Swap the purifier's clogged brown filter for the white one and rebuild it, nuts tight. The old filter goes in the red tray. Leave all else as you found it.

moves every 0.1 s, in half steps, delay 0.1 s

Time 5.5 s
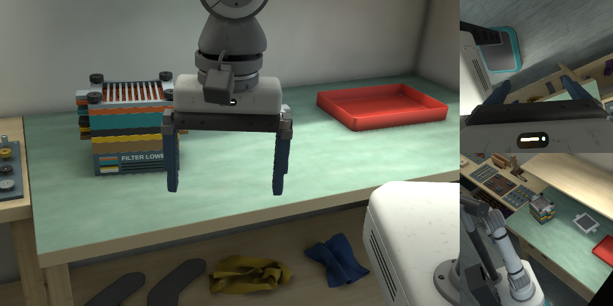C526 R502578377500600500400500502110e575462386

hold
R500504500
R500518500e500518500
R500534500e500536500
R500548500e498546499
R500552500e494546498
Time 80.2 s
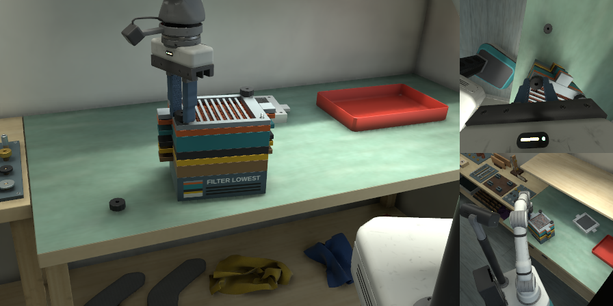C526 R484587454500600499419501559027e561492419

R501500502499382502500
R499500502499382502500
R499500502501382502500
R499500502501380502500
R499500502499380502500
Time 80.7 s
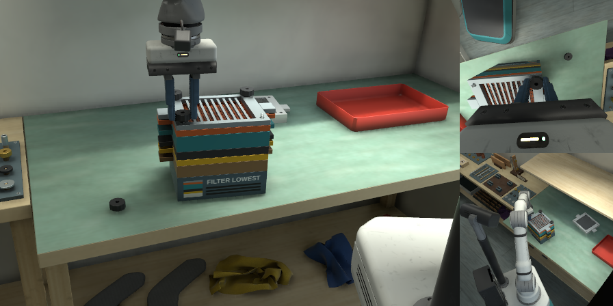C526 R484587454501600500408501460027e561492419

R499500502499382502500
R499500502499382502500
R499500502498382501500
R499500502498382501500
R499500502498382501500
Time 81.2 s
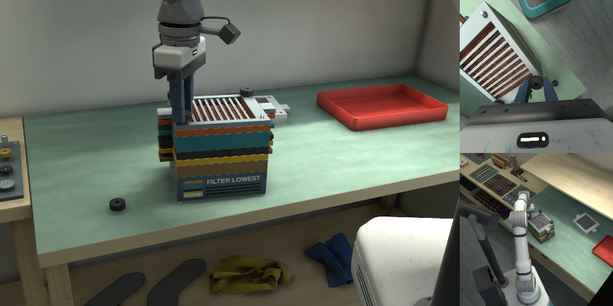C526 R484587454501600500489500401027e561492419

R499500502498382501500
R499500502498382501500
R500500500498382501500
R500500500498382501500
R500500500498382501500
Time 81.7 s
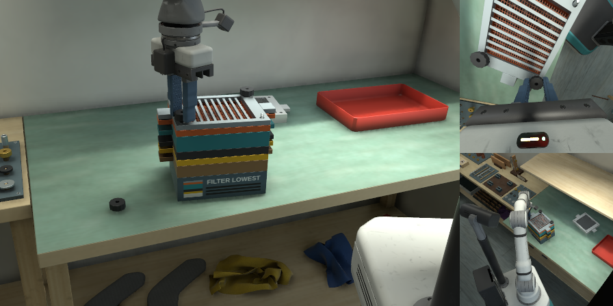C526 R484587454501600500580500440027e561492419

R500500500499382502500
R500500500499382502500
R500500500499382502500
R500500500499382502500
R500500500499382502500
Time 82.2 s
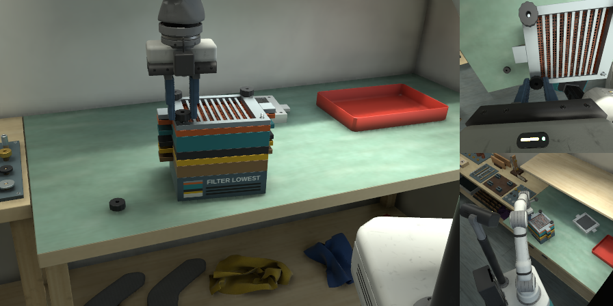C526 R484587454501600500592499539027e561492419

R500500500499390502510
R500500500498428501509
hold
hold
hold
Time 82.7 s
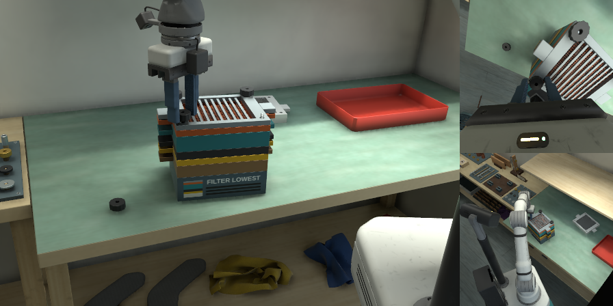C526 R484587454500600500560500580036e561492419

hold
R500500500500546500500
R500500500502592501500
R502500501502616499500
R502498501501618498500
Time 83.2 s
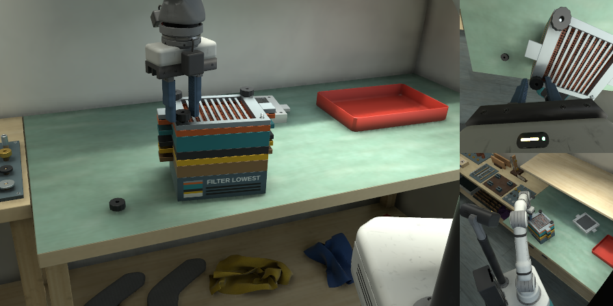C526 R484587454500600500591500540036e562491419

R500500500500618500500
R500500500500618500500
R500500500501618498500
R500498500501618498500
R500500500501618498500
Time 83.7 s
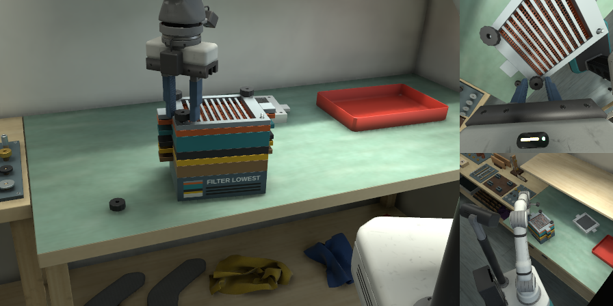C526 R484587454501600500581499441036e561492419

R500500500500616500500
R500500500500616500500
R500500500501618498500
R500498500501618498500
R500500500501618498500
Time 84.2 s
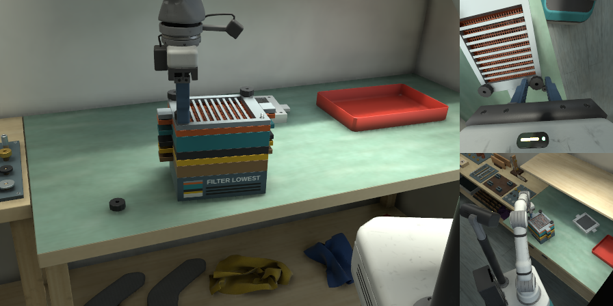C526 R484587454501600500490500400036e561492419

R500500500500618500500
R500500500500618500500
R500500500501618498500
R500500500501618498500
R500500500501618498500
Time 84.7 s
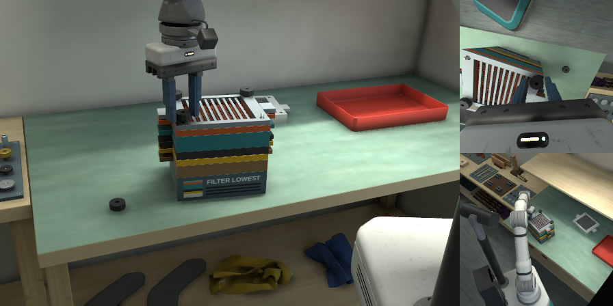C526 R484587454501600499409500459036e561492419

R500498500500618500500
R500498500502616501500
R500500500502616499500
R501500498501618498500
R500500500500618500500
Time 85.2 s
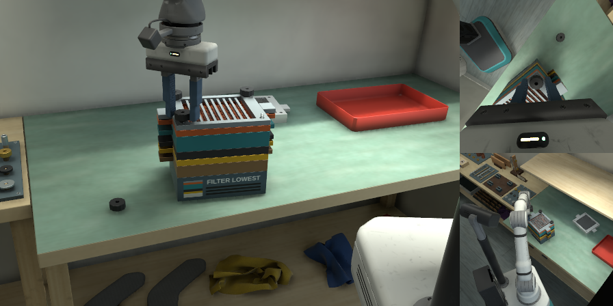C526 R484587454500600500418501557036e561492419

R500498500500618500500
R500498500500618500500
R500500500501618498500
R502500501501610498500
R500500500500572500500
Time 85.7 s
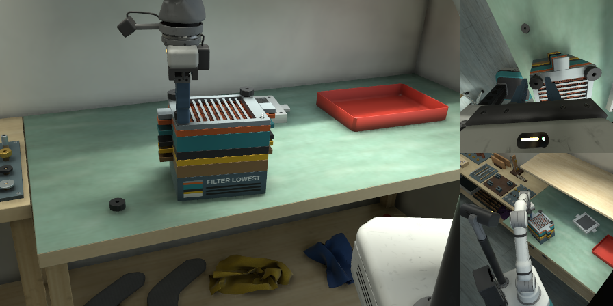C526 R484587454500600500507500600036e561491419

hold
hold
R500500500500500500482
hold
hold
hold
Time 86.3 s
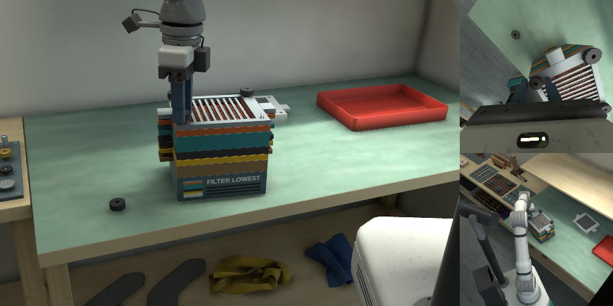C526 R484587454500600499520501598028e562491419

hold
hold
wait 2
R502500501500454500500
R502500501500410500500
R502500501500388500500
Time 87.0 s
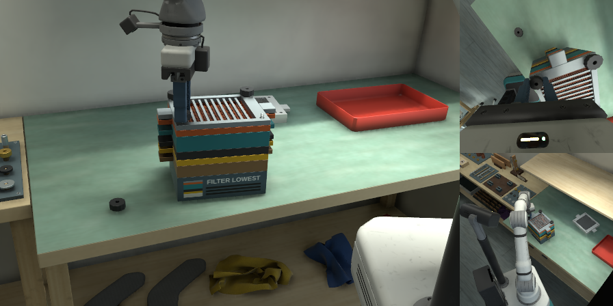C526 R484587454500600499490501599026e562491419

R502500501499386502500
R502500501499386502500
R501500502499386502500
R501500502500386500500
R501500502499386502500
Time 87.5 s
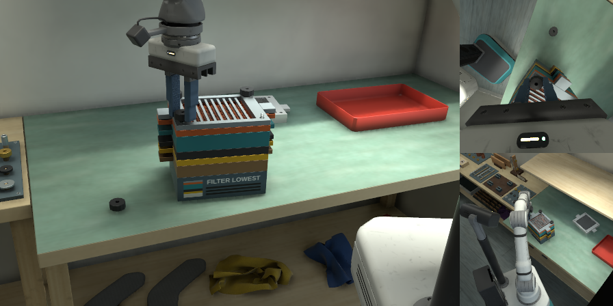C526 R484587454500600499411501545026e561492419

R501500502499386502500
R499500502499386502500
R499500502499386502500
R499500502499386502500
R499500502499386502500
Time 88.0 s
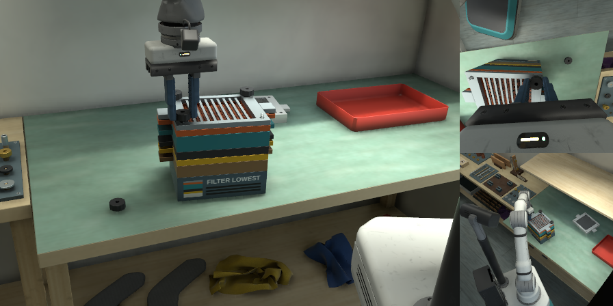C526 R484587454501600500414501449026e561492419

R499500502499386502500
R499500502499384504500
R499500502497392503500
R499496502498430501500
R500494500500472500500
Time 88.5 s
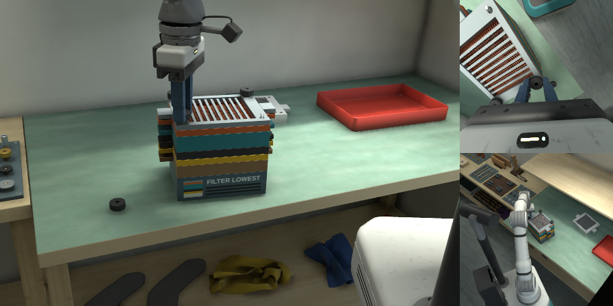C526 R484587454501600499486499401026e561492419

hold
hold
R500500500
hold
R498496499
R492476500500504500500
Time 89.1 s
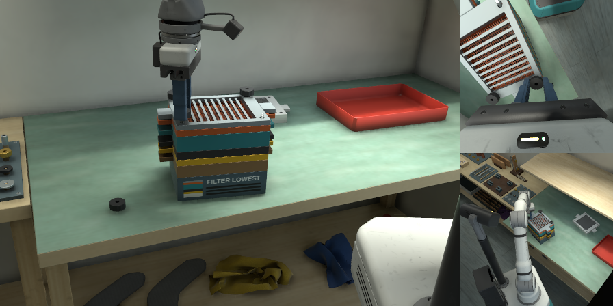C526 R484586454500600500488500401026e562491419

R479460501500512500500
R458472503500524500500
R438502507500534500500
R430530508500538500500
R434542507500540500500
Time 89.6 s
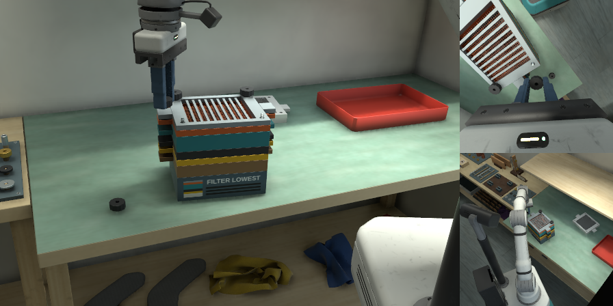C526 R472583455501600500466500406026e554497421

R444550508500542500500
R449556511500542500500
R455562513499540502500
R459566514501540502500
R463568515502540501500
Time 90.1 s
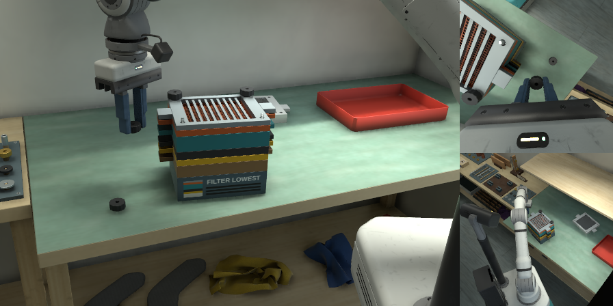C526 R459598458500600499435500424026e541509425

R463568513500540500500
R463568515500540500500
R463568515500540500500
R467564514502536501500
R473556509502530501500
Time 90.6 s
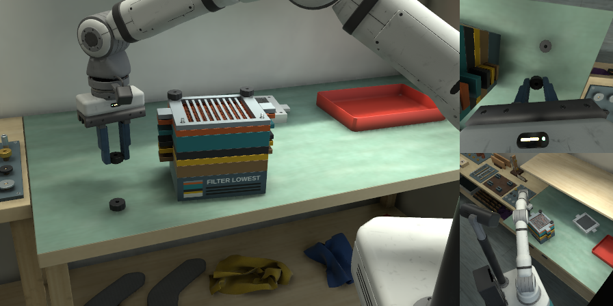C526 R450616462501600500412501452026e530524429

R481546508499522502500
R486542505499514502500
R493538502
R498532499500502500516
R500518500
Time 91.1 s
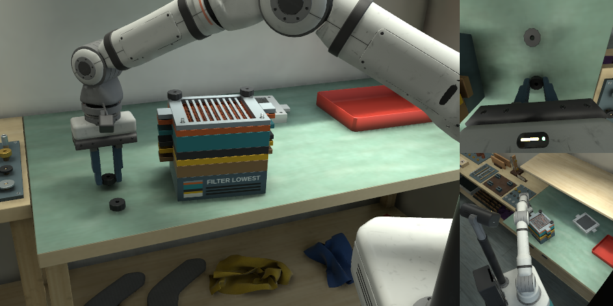C526 R447626463500600499407500462029e526532430

hold
hold
hold
hold
R502472501500502500500
R503444503500508500500
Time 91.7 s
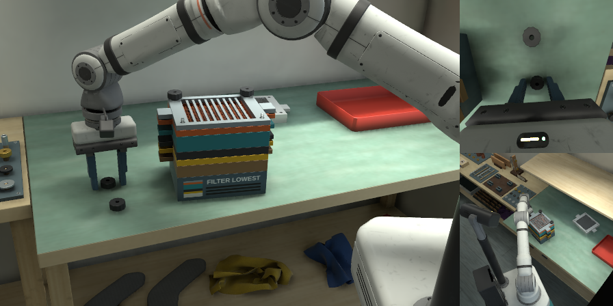C526 R447627463500600499407500462042e526531430

R511432507502520501500
R516440510500532500500
R517444513500538500500
R519446513501538498500
R519448513501538498500
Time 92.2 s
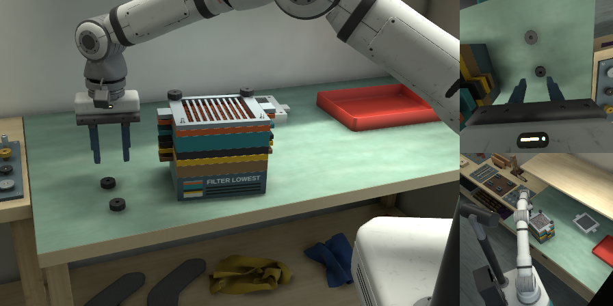C526 R450611465500600500401500485042e532523430

R517448513500540500500
R519446513500540500500
R520446511500538500500
R521448514500538500500
R523450514500538500500
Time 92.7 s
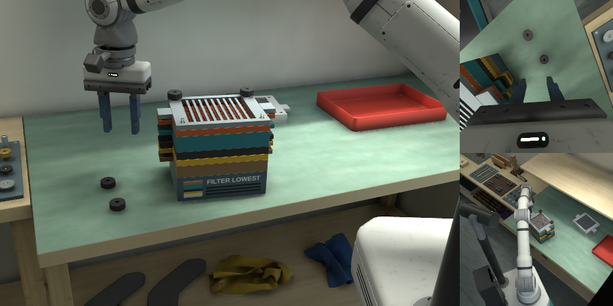C526 R455598468500600500402500519042e537515430

R527454515500538500500
R529458514501538498500
R533460515501538498500
R537462516500540500500
R541464517500540500500
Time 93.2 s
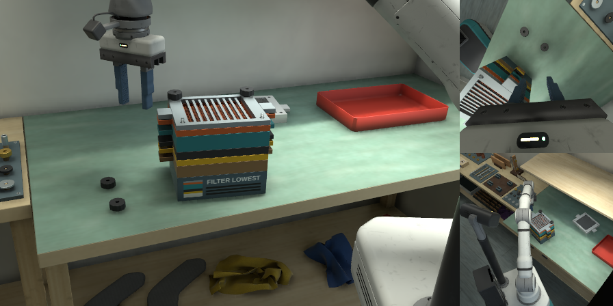C526 R462587472500600500414500552042e544508431

R543466518500538500500
R544474522500538500500
R543478526500538500500
R540490527501536498500
R534502528501532498500
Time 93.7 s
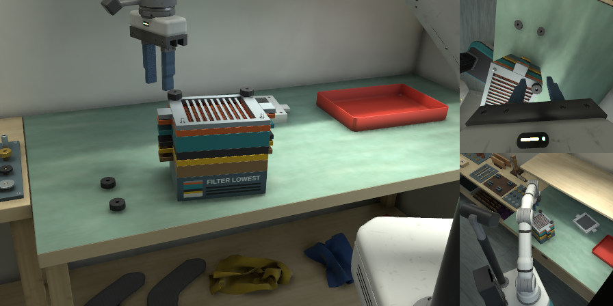C526 R473579478500600500437500578042e552502431

R524514521500522500500
R515520514500514500500
R507516506
hold
hold
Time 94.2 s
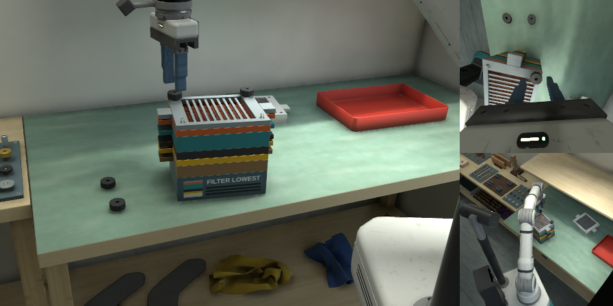C526 R478583482500600500450500586042e554501433

hold
R500510500
R501522498
R501526498
R500520500
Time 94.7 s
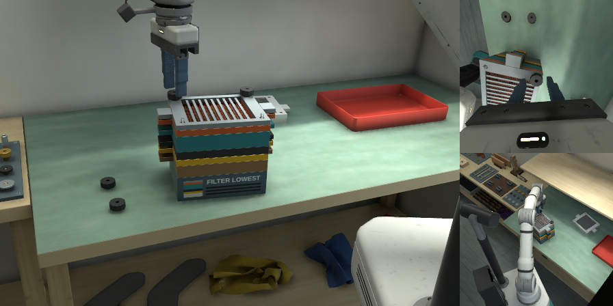C526 R478586482500600500449500586042e553502433

R500512500
hold
hold
R500500500500500500476
hold
hold
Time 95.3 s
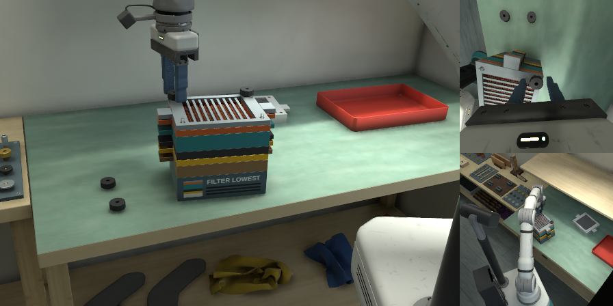C526 R478588482500600500449500586038e553502433

hold
hold
hold
R500498500500492500500
R500498500500454500500
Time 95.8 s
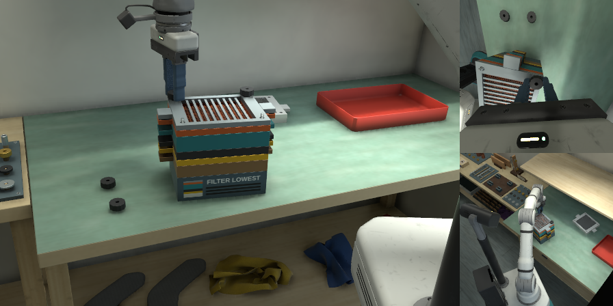C526 R478588482500600500449500586026e553502433

R500498500498412499500
R500498500498388501500
R500498500499384502500
R500498500500382500500
R500498500500382500500
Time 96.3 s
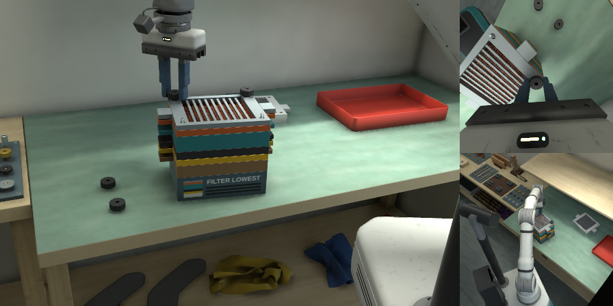C526 R478588482500600500402500522026e553503434

R502498501500384500500
R502498501500384500500
R502498501500382500500
R502498501500382500500
R502498501500384500500
